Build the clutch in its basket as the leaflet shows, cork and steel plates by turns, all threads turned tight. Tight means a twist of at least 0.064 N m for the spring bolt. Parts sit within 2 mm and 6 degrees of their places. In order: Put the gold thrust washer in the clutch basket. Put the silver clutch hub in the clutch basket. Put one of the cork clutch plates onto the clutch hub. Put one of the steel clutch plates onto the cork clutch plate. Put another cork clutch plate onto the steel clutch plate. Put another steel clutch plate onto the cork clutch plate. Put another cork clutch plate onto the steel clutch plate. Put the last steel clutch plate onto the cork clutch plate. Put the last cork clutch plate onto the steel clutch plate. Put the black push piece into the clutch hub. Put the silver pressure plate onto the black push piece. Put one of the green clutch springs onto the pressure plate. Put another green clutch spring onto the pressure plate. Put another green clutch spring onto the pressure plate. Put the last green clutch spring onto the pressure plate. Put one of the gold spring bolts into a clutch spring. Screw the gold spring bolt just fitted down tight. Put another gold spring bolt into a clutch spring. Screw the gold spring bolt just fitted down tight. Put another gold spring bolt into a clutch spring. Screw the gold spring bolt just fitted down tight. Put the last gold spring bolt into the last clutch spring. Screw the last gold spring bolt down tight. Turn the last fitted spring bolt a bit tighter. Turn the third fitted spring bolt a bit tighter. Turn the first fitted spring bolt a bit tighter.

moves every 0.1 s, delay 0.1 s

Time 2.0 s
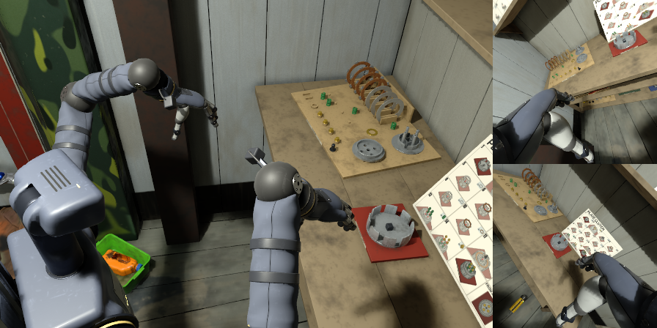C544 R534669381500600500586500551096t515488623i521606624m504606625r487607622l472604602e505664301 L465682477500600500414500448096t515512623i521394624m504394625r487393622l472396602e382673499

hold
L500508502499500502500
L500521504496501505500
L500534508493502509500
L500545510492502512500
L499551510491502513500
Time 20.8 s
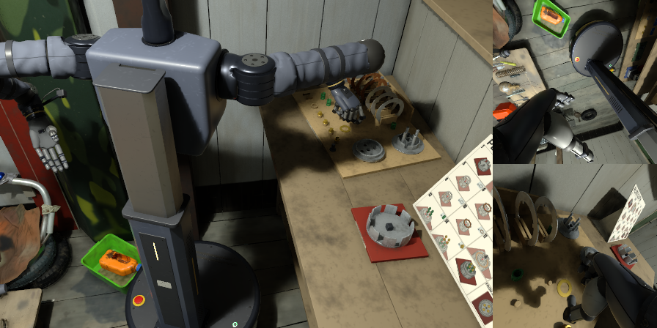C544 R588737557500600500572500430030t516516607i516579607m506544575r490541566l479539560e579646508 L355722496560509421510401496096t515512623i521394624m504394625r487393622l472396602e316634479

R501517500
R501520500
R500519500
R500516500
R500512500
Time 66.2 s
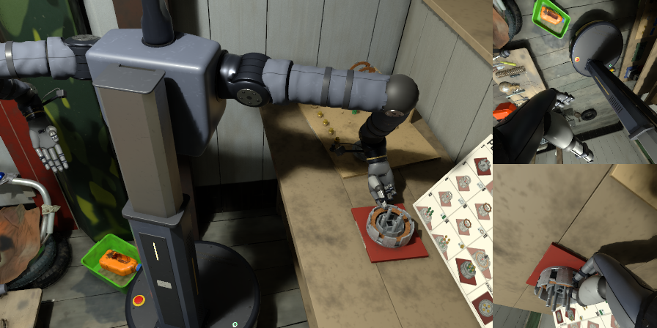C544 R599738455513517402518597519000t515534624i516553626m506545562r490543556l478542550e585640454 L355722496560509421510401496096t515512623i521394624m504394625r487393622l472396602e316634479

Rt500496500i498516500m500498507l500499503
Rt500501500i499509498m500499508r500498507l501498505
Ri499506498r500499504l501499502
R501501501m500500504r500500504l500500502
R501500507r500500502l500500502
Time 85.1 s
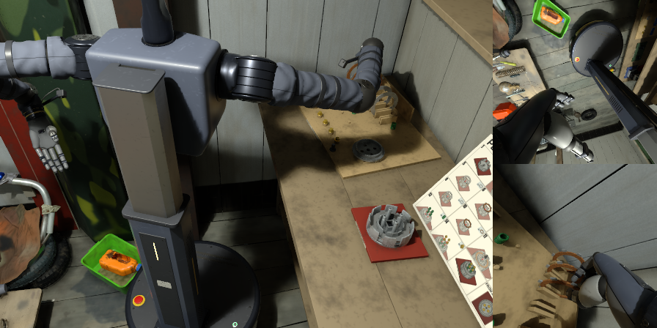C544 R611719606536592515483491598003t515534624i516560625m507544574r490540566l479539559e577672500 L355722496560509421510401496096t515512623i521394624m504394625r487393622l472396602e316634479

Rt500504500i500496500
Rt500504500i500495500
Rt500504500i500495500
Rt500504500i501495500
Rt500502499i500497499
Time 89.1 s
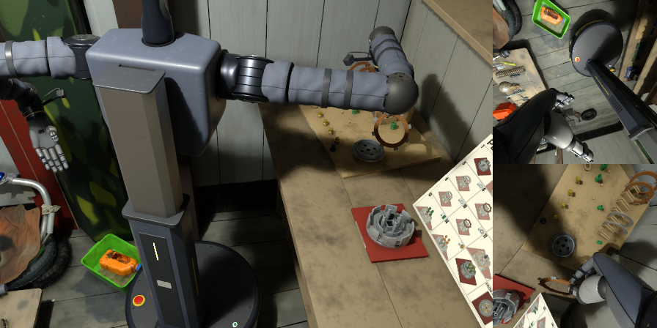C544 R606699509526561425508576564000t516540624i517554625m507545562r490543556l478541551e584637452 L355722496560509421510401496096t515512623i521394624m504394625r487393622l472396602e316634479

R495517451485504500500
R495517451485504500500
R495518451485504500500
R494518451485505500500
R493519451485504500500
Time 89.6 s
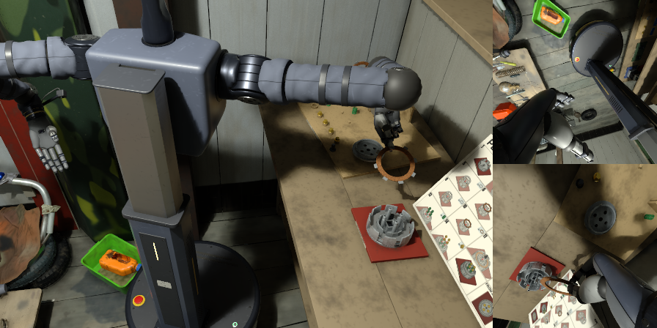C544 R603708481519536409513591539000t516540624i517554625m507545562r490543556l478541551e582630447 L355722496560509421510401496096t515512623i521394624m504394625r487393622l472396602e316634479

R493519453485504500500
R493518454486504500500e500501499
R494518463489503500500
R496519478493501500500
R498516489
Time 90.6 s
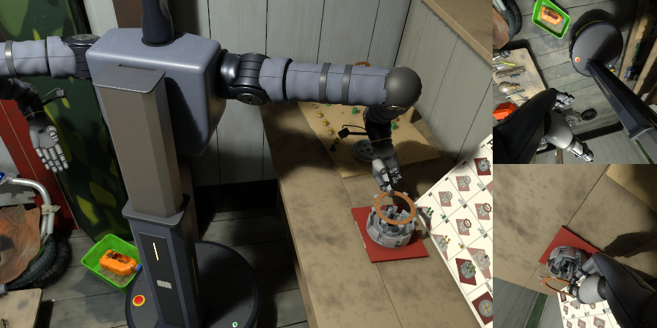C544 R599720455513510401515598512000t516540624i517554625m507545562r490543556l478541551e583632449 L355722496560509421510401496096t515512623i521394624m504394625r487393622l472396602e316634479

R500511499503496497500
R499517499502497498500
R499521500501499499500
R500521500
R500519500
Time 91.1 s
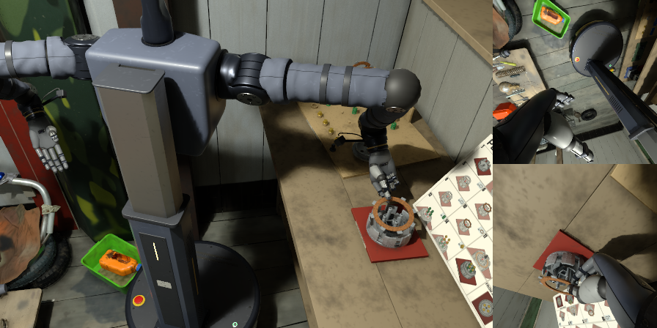C544 R599728455517513402517597516000t516540624i517554625m507545562r490543556l478541551e584636451 L355722496560509421510401496096t515512623i521394624m504394625r487393622l472396602e316634479

R500515500
R500511500
R500510500
R500509500
R500505500
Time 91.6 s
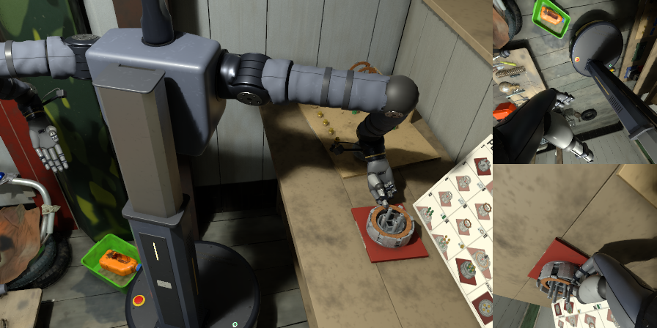C544 R599736455517513402517597516000t516540624i517554625m507545562r490543556l478541551e585641454 L355722496560509421510401496096t515512623i521394624m504394625r487393622l472396602e316634479

hold
hold
hold
Rt501506498i500494498
Rt499500500i500499500
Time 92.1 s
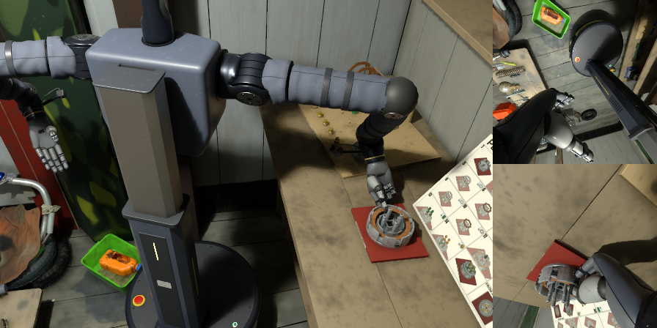C544 R599737455517513402517597516000t516540624i517554625m507545562r490543556l478541551e585641454 L355722496560509421510401496096t515512623i521394624m504394625r487393622l472396602e316634479

Rt500499500i500501500
R500500500t500497500i500502500
Rt501497500i500504500
Rt501497500i500504500
hold
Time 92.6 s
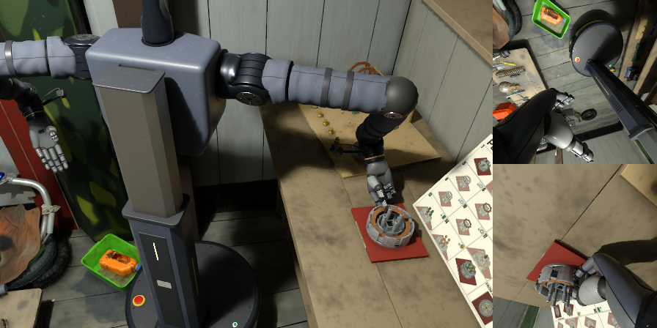C544 R599737455517513402517597516000t516536624i517556625m507545562r490543556l478541551e585641454 L355722496560509421510401496096t515512623i521394624m504394625r487393622l472396602e316634479

Ri500504500
Ri500504500
Ri500504501
R500500504i499505501
R499500510
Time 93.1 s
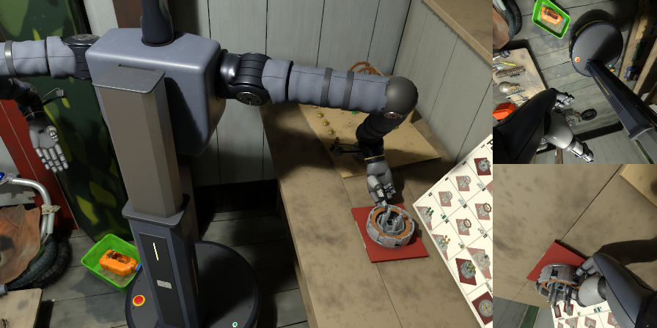C544 R599737456517513402517597516002t516535624i517559625m507545562r490543556l478541551e585641454 L355722496560509421510401496096t515512623i521394624m504394625r487393622l472396602e316634479

R498498514
R498494516
R499486514
R499479510t500499500i500498500m500499502r500499502l500499502
R499476506t499499500m500499506r500497503l500499503
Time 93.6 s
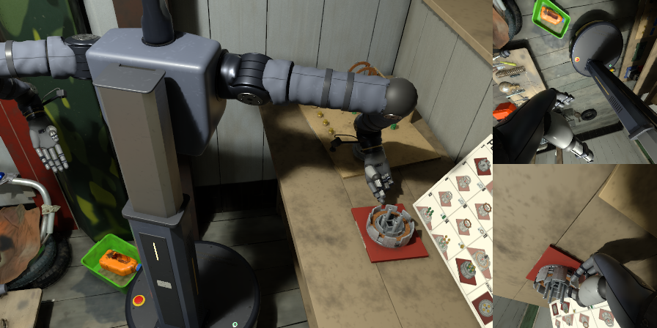C544 R598732463517513402517597516003t516535624i517562625m507545562r490543556l478541551e585643455 L355722496560509421510401496096t515512623i521394624m504394625r487393622l472396602e316634479

R499478504500500500500i499498500r500498506
R499485503t499499500i499500500r500500504l501499505
Rm500498504r500500503
Rm500498504r500500502l501499504
Rr500500502l500500502
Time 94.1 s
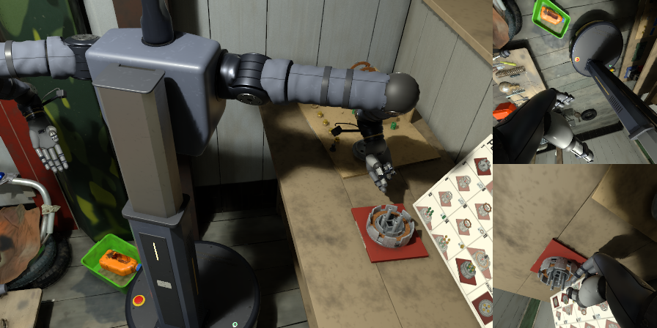C544 R598724465517513402517597516002t515534624i516561625m507542571r490541563l479539558e584638452 L355722496560509421510401496096t515512623i521394624m504394625r487393622l472396602e316634479

Rm499500502r500500502l500500502
R501498506502499500500t500496500i500503500m499501501r500500502
R503496517507498501500m500501501
R505493528511498501500m500501501
R507491538514497501500i499501500m500501501
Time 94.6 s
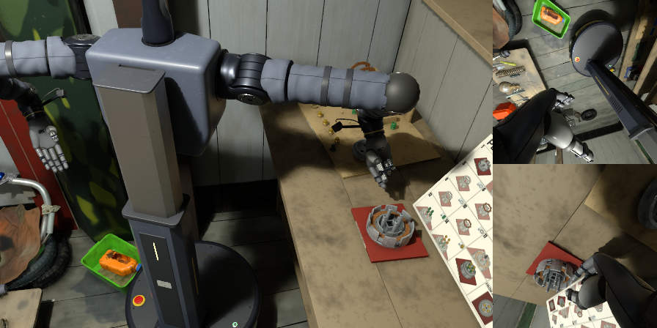C544 R599723472519523405516595526008t515530624i516563625m506543573r490541565l479539560e584637452 L355722496560509421510401496096t515512623i521394624m504394625r487393622l472396602e316634479

R507490543517496502500m500501501
R508489545518496502500
R508489544517496502500
R508490544517496502500
R508490545518496502500
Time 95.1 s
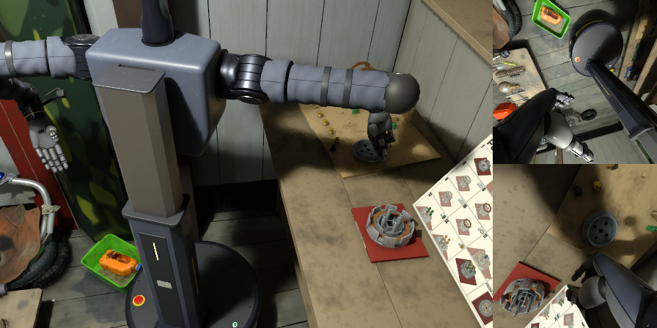C544 R603718497525553419509582556009t515530624i515564625m506544574r490541565l479539560e584637452 L355722496560509421510401496096t515512623i521394624m504394625r487393622l472396602e316634479

R508490545518496502500
R508490544518496502500
R508490544518496502500
R508490544518496502500
R508490544518496502500
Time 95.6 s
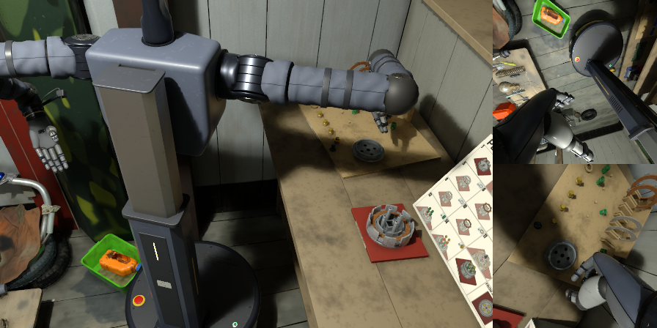C544 R608714523527578444501558581009t515530624i515564625m506544574r490541565l479539560e585641456 L355722496560509421510401496096t515512623i521394624m504394625r487393622l472396602e316634479

R508491543518496501500
R508491544518496501500
R509491543518496502500
R509491543518496502500
R508491543518496502500
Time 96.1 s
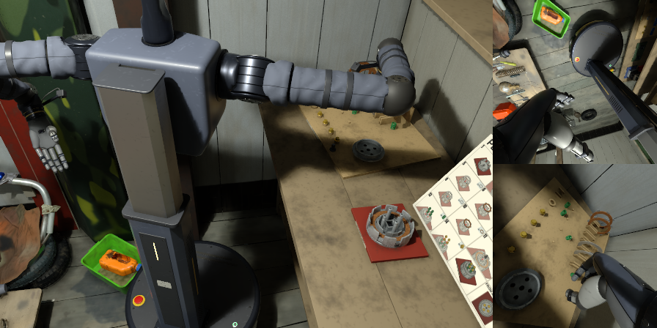C544 R613709549527593475493528596009t515530624i515564625m506544574r490541565l479539560e586646462 L355722496560509421510401496096t515512623i521394624m504394625r487393622l472396602e316634479

R508491544518496501500
R509492543517496501500e501508516
R508493541517496502500
R508498534514497501500
R507508522509498500500
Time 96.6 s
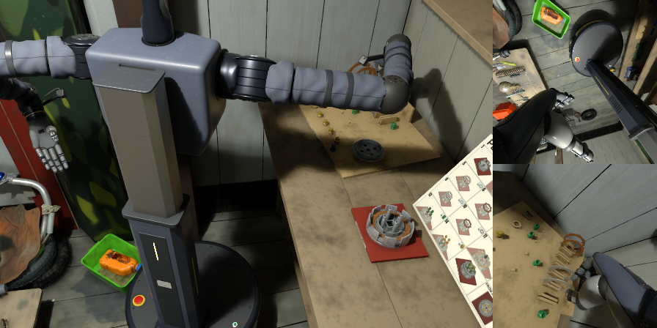C544 R617706573525597507485497599009t515530624i515564625m506544574r490541565l479539560e587651471 L355722496560509421510401496096t515512623i521394624m504394625r487393622l472396602e316634479

R505509511505499500500
R502505503
R500501500
hold
hold
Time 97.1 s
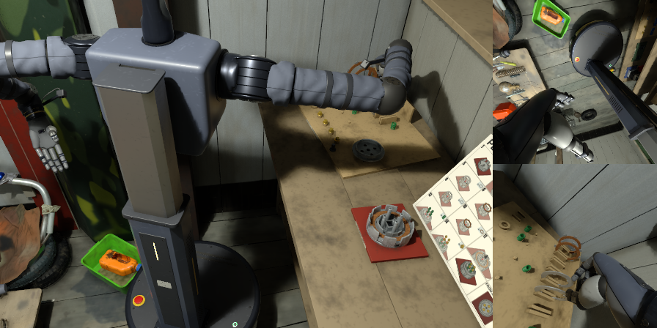C544 R619708576525596511485493599009t515530624i515564625m506544574r490541565l479539560e586653473 L355722496560509421510401496096t515512623i521394624m504394625r487393622l472396602e316634479

R503509500501499501500
R505518500501499502500
R506521501
R506520501500500501500
R504517501
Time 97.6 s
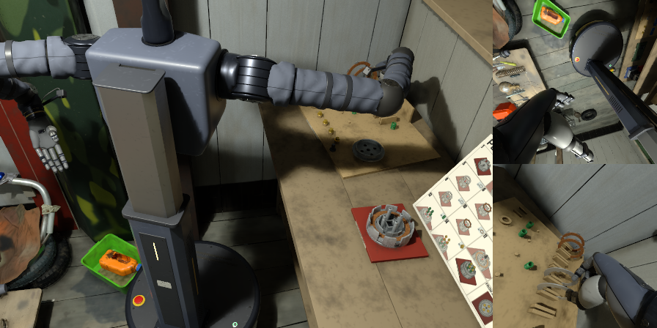C544 R621717576522597512484491598009t515530624i515564625m506544574r490541565l479539560e586657476 L355722496560509421510401496096t515512623i521394624m504394625r487393622l472396602e316634479

R503513501
R501507501
hold
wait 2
Rt500504500i501496500
hold
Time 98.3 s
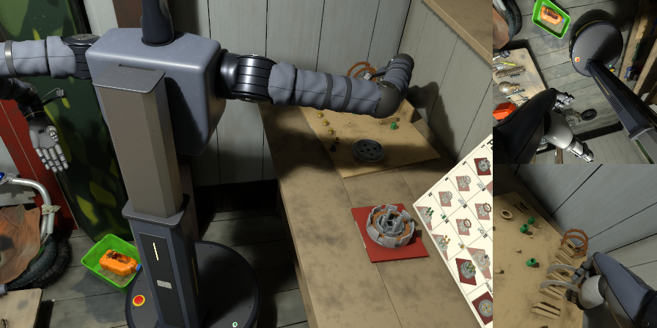C544 R622720576522597512484491598007t515531624i515563625m506544574r490541565l479539560e585659477 L355722496560509421510401496096t515512623i521394624m504394625r487393622l472396602e316634479

Rt500504500i501495500
Rt500504500i500496500
Rt500504500i500496500
Rt500504500i500495500
Rt500504500i501495500
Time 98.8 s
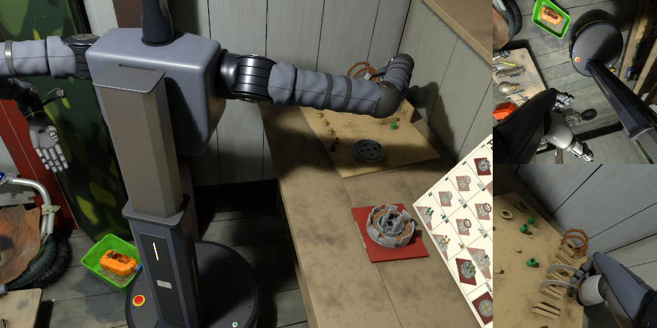C544 R622720576522597512484491598000t515537624i516556626m506544574r490541565l479539560e585659477 L355722496560509421510401496096t515512623i521394624m504394625r487393622l472396602e316634479

Rt500504500i501495500
Rt500504500
Rt500503499i500496499
Rt500508497i501491496m500500498r500500498l500500498
Rt501512495i502487494m500500497r500500497l501500497
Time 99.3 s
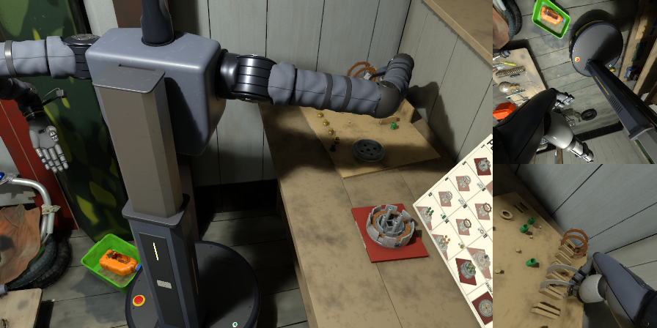C544 R622720576522597512484491598000t515539625i516552626m506544574r490541565l479539559e585659477 L355722496560509421510401496096t515512623i521394624m504394625r487393622l472396602e316634479

R500495499m500500497r500500497
R498484499t501513495i502487495m500500497r500500497l501501497
R497475499m500500497r500500497
R496473499m500500497l500500498
R497480499t502512496m500500497r500501497l500500498
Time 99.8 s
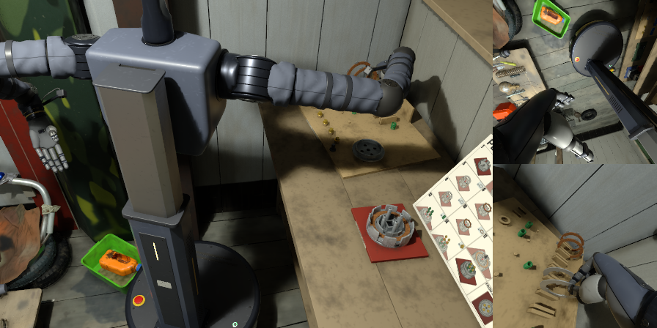C544 R621711576522597512484491598000t515540624i516552625m506544568r490541560l479540555e586655475 L355722496560509421510401496096t515512623i521394624m504394625r487393622l472396602e316634479

hold
R499499500m500500497r500501497l500501498
R500500500
Rm500500497l500501498
R500492500m500501498r499501499
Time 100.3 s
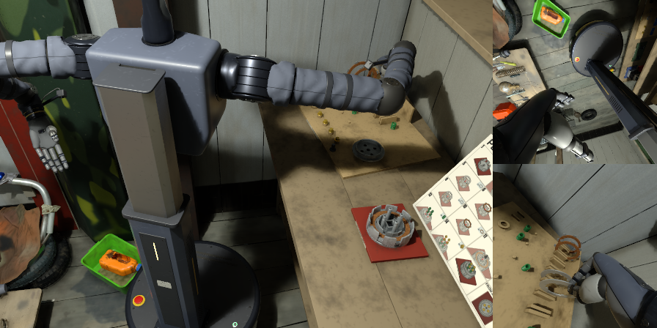C544 R620709576522597512484492598000t515540624i517552625m506544564r490542557l478541552e586655474 L355722496560509421510401496096t515512623i521394624m504394625r487393622l472396602e316634479

R499480500
R500467500
R500457499
R498461490496501499500
R496477475490502499500
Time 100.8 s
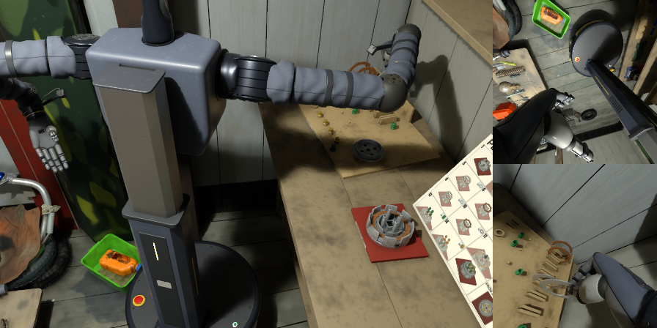C544 R620692574523597510484494599000t515540624i517552625m506545563r490542556l478541551e587650472 L355722496560509421510401496096t515512623i521394624m504394625r487393622l472396602e316634479

R495494463485503499500
R494507457483503499500
R494513454482504500500
R493515453481504500500
R493515454482504499500
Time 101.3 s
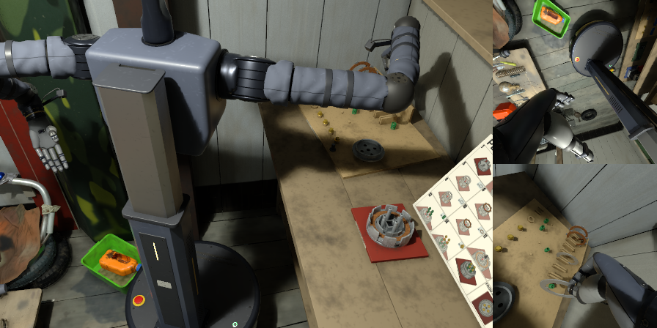C544 R617695549524594478491525596000t515540624i517552625m506545563r490542556l478541551e586644462 L355722496560509421510401496096t515512623i521394624m504394625r487393622l472396602e316634480

R493515454482504499500
R492515454481504499500
R492515454482504499500
R493514453482503499500
R492514453481503500500
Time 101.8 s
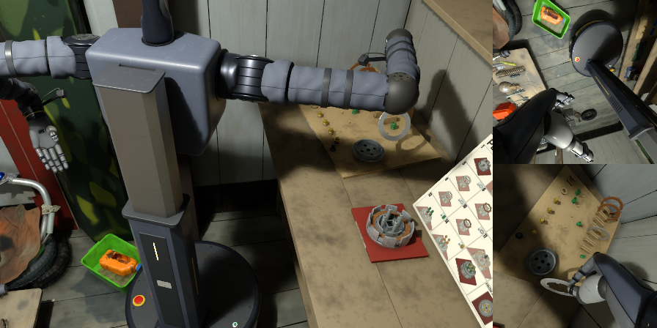C544 R613702522524580446499556583000t515540624i517552625m506545563r490542556l478541551e585638453 L355722496560509421510401496096t515512623i521394624m504394625r487393622l472396602e316634479

R491513453482504500500e497494489
R491513453482504499500e497496490
R491512453482504499500
R491512453482504499500
R491513453482504499500
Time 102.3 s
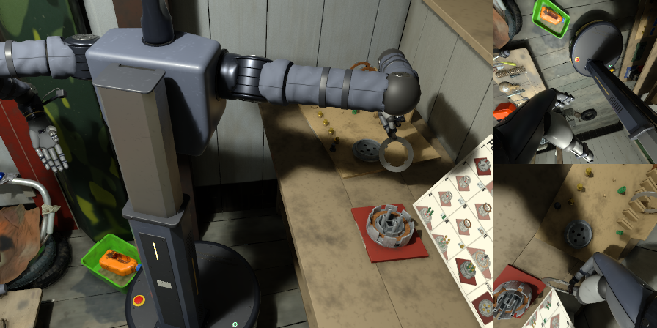C544 R608708497520559422505579561000t515540624i517552625m506545563r490542556l478541551e583635448 L355722496560509421510401496096t515512623i521394624m504394625r487393622l472396602e316634479

R490512453482503499500
R489512453482503499500
R489511452482504498500
R490511453482504498500
R490511455483503499500
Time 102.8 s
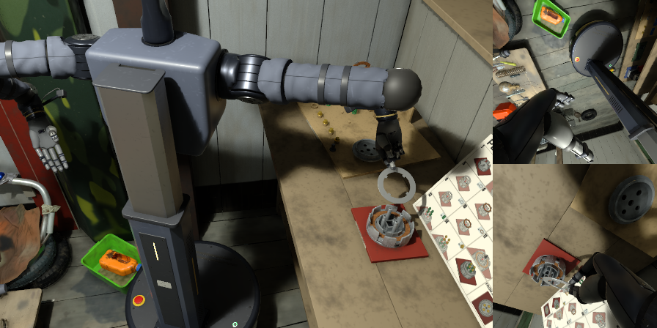C544 R602714467515525404511596527000t515540624i517552625m506545563r490542556l478541551e582630446 L355722496560509421510401496096t515512623i521394624m504394625r487393622l472396602e316634479

R491513463486502499500
R494516477491502499500
R497514490496501500500
R499507497t503514495i502488495
hold
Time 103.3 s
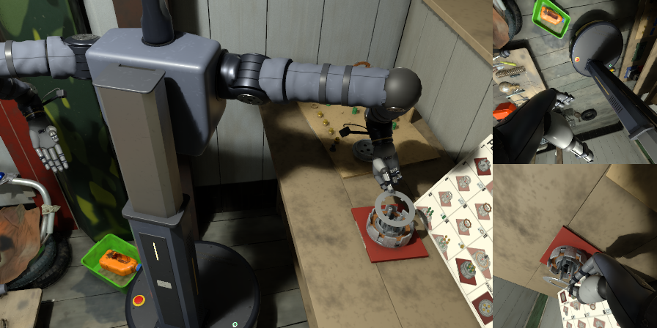C544 R599720455512510401512599512000t515540624i517552625m506545563r490542556l478541551e583632448 L355722496560509421510401496096t515512623i521394624m504394625r487393622l472396602e316634479

hold
R500502500498500499500
R500504500495500497500
R500507500494499496500
R500509500494499497500
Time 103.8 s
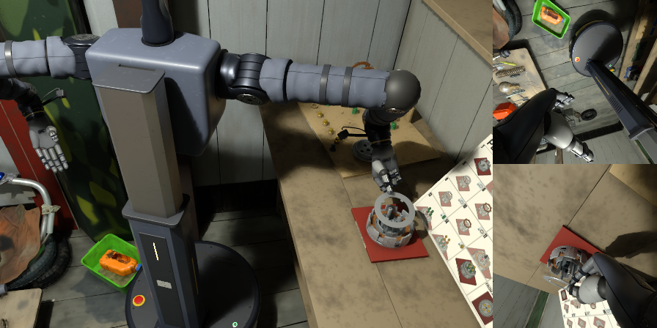C544 R599722455513504401516599506000t516540624i517552625m506545563r490542556l478541551e584636450 L355722496560509421510401496096t515512623i521394624m504394625r487393622l472396602e316634479

R500514500495499498500
R500519500496500498500
R500520500
R500520500
R500516500
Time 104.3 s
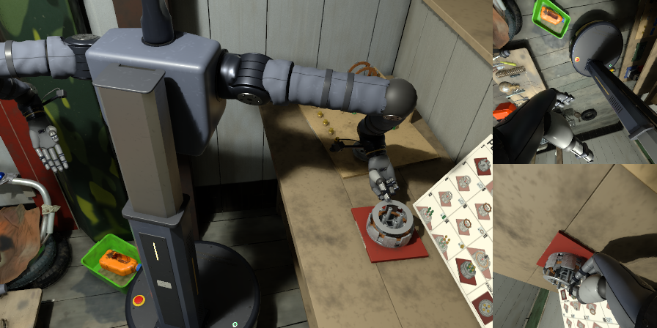C544 R599730455513498401518598501000t516540624i517552625m506545563r490542556l478541551e585643455 L355722496560509421510401496096t515512623i521394624m504394625r487393622l472396602e316634479

R499511500
R499509500
R500509500
R500506500
R500502500
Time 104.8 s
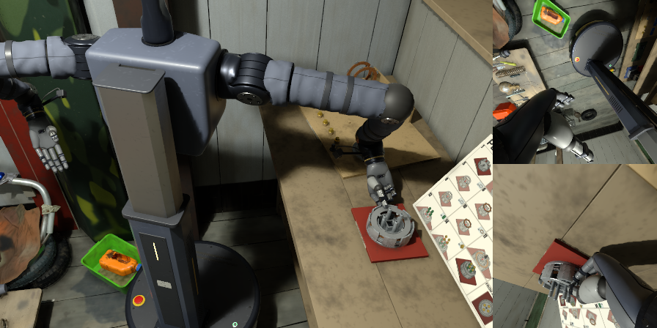C544 R599736455513498401518598501000t516540624i517551625m506545563r490542556l478541551e585648458 L355722496560509421510401496096t515512623i521394624m504394625r487393622l472396602e316634479

hold
hold
R500494500
R500487500
R500484500
R500484500
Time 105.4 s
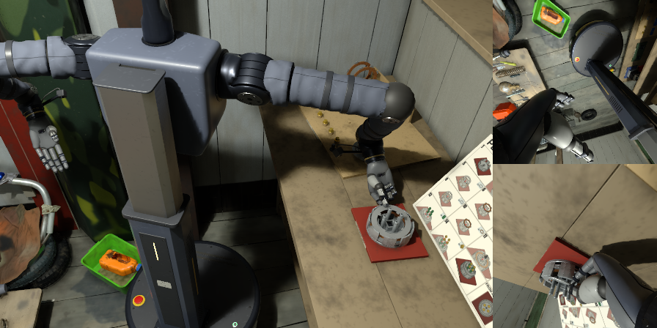C544 R599733455514499401518598501000t516540624i517552625m506545563r490542556l478541551e585645456 L355722496560509421510401496096t515512623i521394624m504394625r487393622l472396602e316634479

R500490500
hold
hold
R501504500499499500500
R501508500498499501500
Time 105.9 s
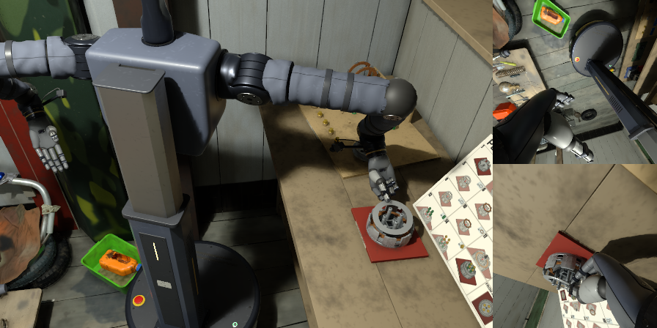C544 R599730455514498401518598501000t516540624i517552625m506545563r490542556l478541551e585644455 L355722496560509421510401496096t515512623i521394624m504394625r487393622l472396602e316634479

R500510500
R500511500
R500511500
R501510500
R501507500
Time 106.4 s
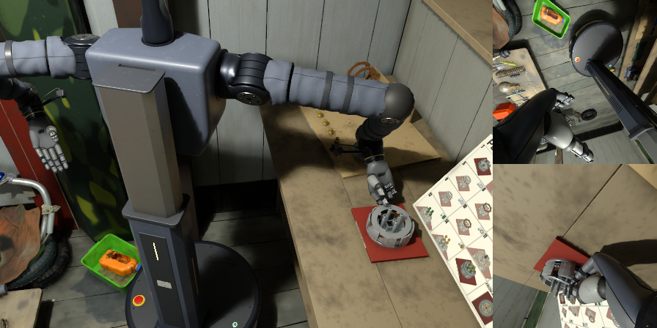C544 R599735455514497401517598500000t516539624i517551625m506545563r490542556l478541551e585648458 L355722496560509421510401496096t515512623i521394624m504394625r487393622l472396602e316634479

Rt502514495i502489496
hold
hold
Rt501507498i501495498
Rt500499500i500500499
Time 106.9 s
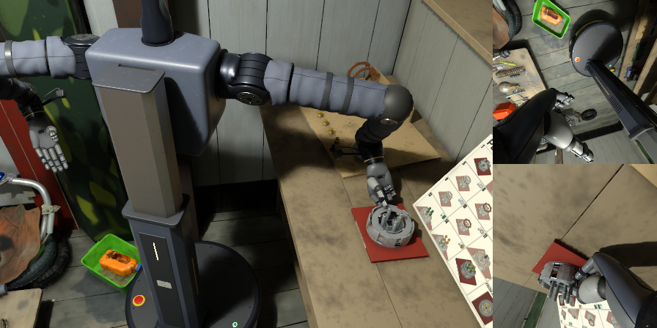C544 R599737455514497401518598500000t516539624i517551625m506545563r490542556l478541551e585649458 L355722496560509421510401496096t515512623i521394624m504394625r487393622l472396602e316634479

Rt500499500i500502500
Rt500498500i499503500
Rt500498499i499505500
Rt500496499i499509500m500500502r500499502l500499502
Rt499496499i498512501m500501504r500499504l500499504
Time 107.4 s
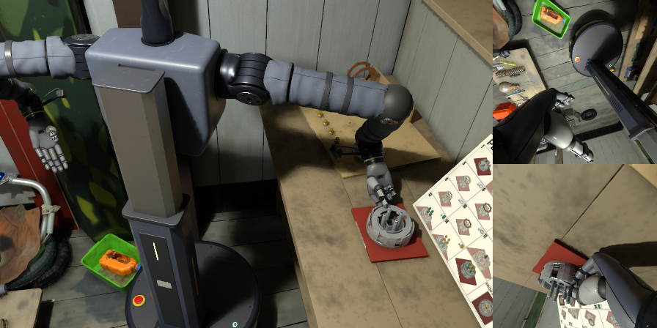C544 R599736455514497401518598500000t516535624i517550623m507545563r490542556l478541551e585649458 L355722496560509421510401496096t515512623i521394624m504394625r487393622l472396602e316634479

Rt500497500i498514503m500499507l500499503
R501502504t500500501i497516504m500499504r500499506l501499505
R501502510i497517504m500498505
R500500515i497517503m500499504r500499505l501499504
R500495517i498513502r500500502
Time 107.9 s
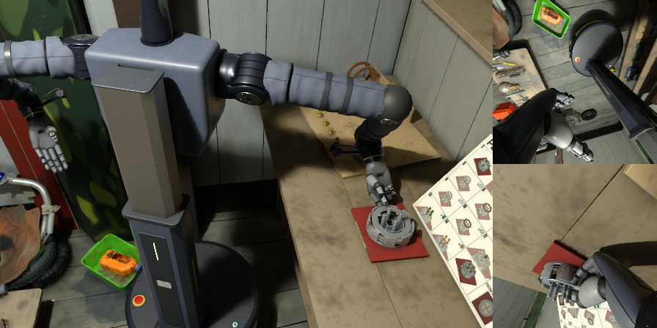C544 R599736458514497401517598499004t515533625i516560625m507543571r490540564l478539558e586650459 L355722496560509421510401496096t515512623i521394624m504394625r487393622l472396602e316634480

R500488519i498510502m500500502r500500501
R500481520
R501477520i498499500
R501478510i499495499
R499485502i501491499
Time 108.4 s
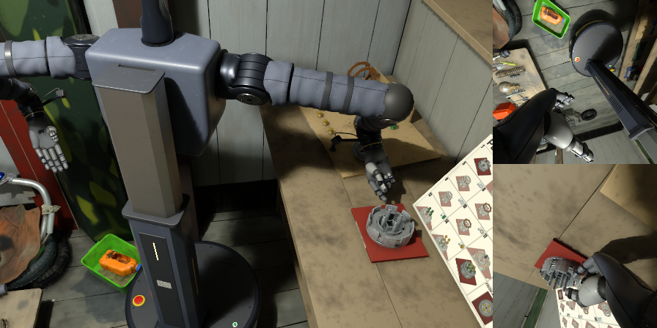C544 R598727465515497401518598499009t515533625i514570627m507543574r490540566l479539560e586646458 L355722496560509421510401497096t515512623i521394624m504394625r487393622l472396602e316634479

Ri501492499
R500499498i501495499 L500500500
hold
hold
hold
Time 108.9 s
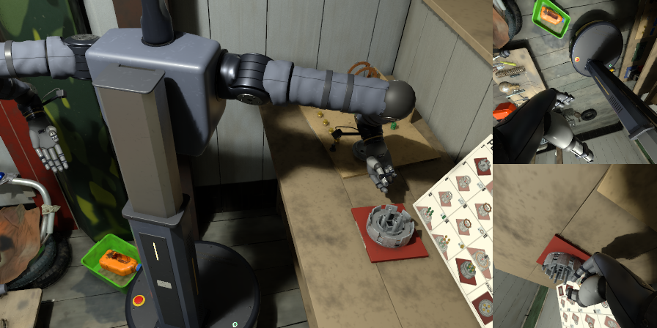C544 R598724464514497401518598500004t515533625i516561625m507543574r490540566l479539560e586645457 L355722496560509421510401497096t515512623i521394624m504394625r487393622l472396602e316634480

R500498513504499500500t500497499i500503500 L500500499
R500495528509498500500 L500500499
R500493540512496500500
R501491547514495501500t500499500i499501500
R501490551516496501500
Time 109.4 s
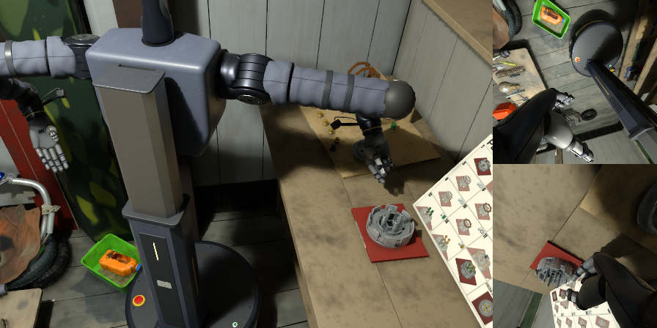C544 R599722478519511402517597515008t515530624i516563625m507543574r490540566l479539560e586646459 L355722496560509421510401496096t515512623i521394624m504394625r487393622l472396602e316634480

R501491552517496501500
R501491552517495501500
R501490551517495501500
R501491551516495501500
R501491551516495500500e501506515
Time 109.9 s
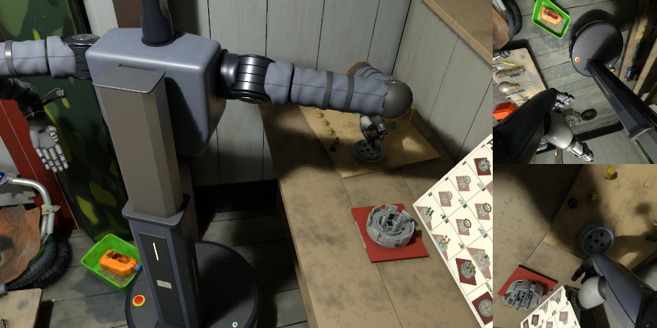C544 R599719505526539412513589544008t515530624i515563625m507543574r490540566l479539560e586649464 L355722496560509421510401496096t515512623i521394624m504394625r487393622l472396602e316634479

R501491551517496500500e501503516
R501491551517496501500
R501491551517495501500
R501491550517495501500
R501492550517495501500
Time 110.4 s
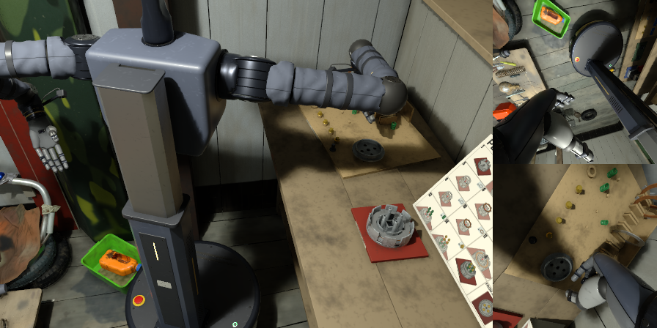C544 R600714537532568434506569573008t515530624i515563625m507543574r490540566l479539560e586653475 L355722496560509421510401496096t515512623i521394624m504394625r487393622l472396602e316634479

R501492550517495500500
R501492550517495500500
R502492550517495501500
R502492550517495501500
R501492550517495500500
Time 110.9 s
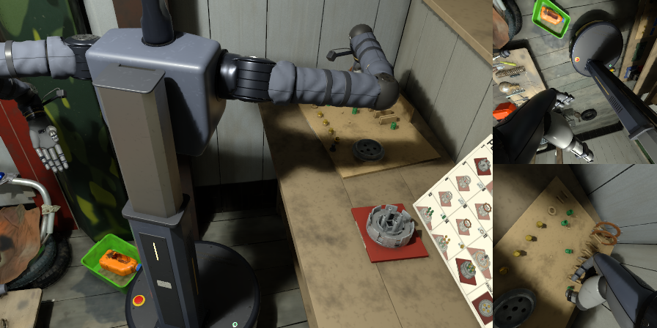C544 R601711564536584458498545589008t515530624i515563625m507543574r490540566l479539560e585657483 L355722496560509421510401496096t515512623i521394624m504394625r487393622l472396602e316634479

R501493550517496500500e495505519
R502493550518495501500
R502493550518495501500
R502493550517495500500
R502494549517495500500
